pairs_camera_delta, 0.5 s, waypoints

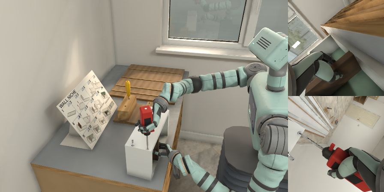R -22 122 936, -91 42 2, 25 56 -79, 11, tips 13 23 105, 18 52 100, 4 41 90. L 45 261 1164, -94 1 33, -28 51 -82, 11, tips 12 -27 104, 19 -51 105, 6 -51 104. Base. Camera 912, -2 -85 -52

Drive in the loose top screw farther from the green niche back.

R: position x=-4 y=+4 z=+4 rotation rx=+0.4 ry=+1.2 rz=+1.6 grip=-10 thumb thumb_x=+5 thumb_y=+34 thumb_z=-12 index index_x=-1 index_y=-20 index_z=-9 middle middle_x=+1 middle_y=-14 middle_z=-13 | L: position x=-2 y=+4 z=+2 rotation rx=-0.2 ry=+0.0 rz=-0.4 grip=-11 thumb thumb_x=+10 thumb_y=-43 thumb_z=-30 index index_x=-2 index_y=+24 index_z=-12 middle middle_x=-3 middle_y=+20 middle_z=-12 | base forward=+0 left=+0 turn_left=+0.0
